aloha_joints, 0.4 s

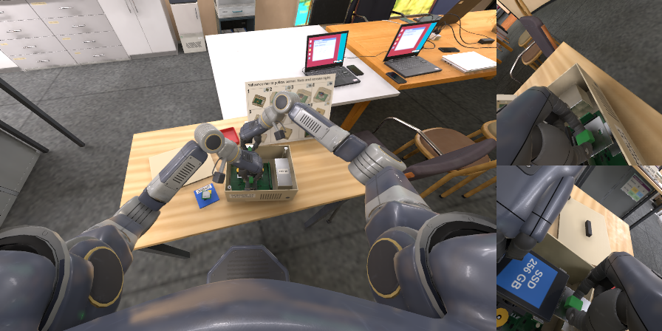R joints 24 65 -73 67 90 -71 -55, 530 -22 135, 0 0 -100, 1 100 0, 2, tips 15 34 124, 16 60 125, 7 44 64, -10 41 57, -21 41 52. L joints 25 39 -64 99 62 -84 -38, 389 -21 134, 0 0 -100, 1 100 0, 2, tips 15 -34 124, 16 -60 125, 7 -44 65, -10 -41 57, -22 -41 52. Torso joints 585. Base. Head -2 57. Camera 104 -2 673, 54 -2 -84, -3 -100 0
[0.443, 0.685, -1.109, 1.730, 1.079, -1.473, -0.656, 0.02, 0.015, -0.034, 0.124, 0.016, -0.060, 0.125, 0.007, -0.044, 0.065, -0.010, -0.041, 0.057, -0.022, -0.041, 0.052, 0.413, 1.131, -1.282, 1.171, 1.569, -1.243, -0.960, 0.02, 0.015, 0.034, 0.124, 0.016, 0.060, 0.125, 0.007, 0.044, 0.064, -0.010, 0.041, 0.057, -0.021, 0.041, 0.052, 0.585, 0.000, 0.000, 0.000, -0.031, 0.999]

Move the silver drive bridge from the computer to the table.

[0.207, 0.779, -1.089, 1.667, 1.026, -1.390, -0.440, 0.00, 0.016, -0.049, 0.119, 0.018, -0.046, 0.120, 0.007, -0.044, 0.064, -0.011, -0.042, 0.056, -0.022, -0.042, 0.051, 0.572, 1.142, -1.277, 1.233, 1.620, -1.349, -1.062, 0.00, 0.017, 0.049, 0.119, 0.018, 0.046, 0.120, 0.007, 0.045, 0.063, -0.010, 0.044, 0.056, -0.021, 0.042, 0.051, 0.585, 0.000, 0.000, 0.000, -0.032, 0.999]
